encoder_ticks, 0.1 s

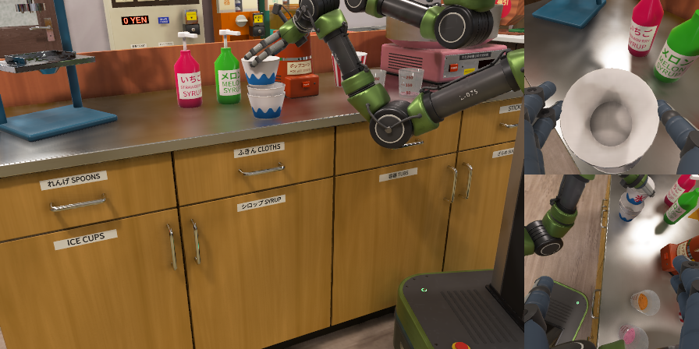R joints 56 97 143 -32 91 -21, 246 -211 1178, 65 11 -76, 44 -86 25, 126, tips 0 -75 146, 12 74 147, -12 74 147. L joints -33 53 98 31 -96 95, 655 -196 1018, 75 -29 -60, -42 -91 -8, 100, tips 0 55 147, 12 -68 147, -12 -56 148. Torso joints 335. Camera 717 1105 1184, -4 -93 -37, -100 5 -4
2682,3156,3674,1679,3082,1815,126,0,-75,146,12,74,147,-12,74,147,1670,2645,3166,2397,958,3133,100,0,55,147,12,-68,147,-12,-56,148,335

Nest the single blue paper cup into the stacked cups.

2681,3156,3674,1678,3082,1815,126,0,-75,146,12,74,147,-12,74,147,1662,2596,3197,2389,974,3129,97,0,53,147,12,-68,147,-12,-54,150,335
